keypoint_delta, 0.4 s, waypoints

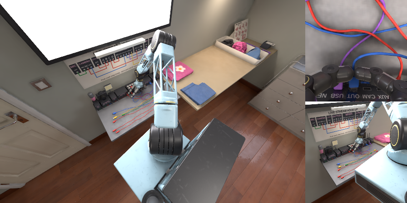R -150 963 841, -12 99 2, -76 -8 -65, 0, tips 0 -16 157, 30 126 155, 0 6 160, -30 126 156. Base. Camera 994, 0 81 59, 100 0 0

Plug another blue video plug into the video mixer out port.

R493501507497501501497501501t500502499i500500500m500496498r500502498 B500500500
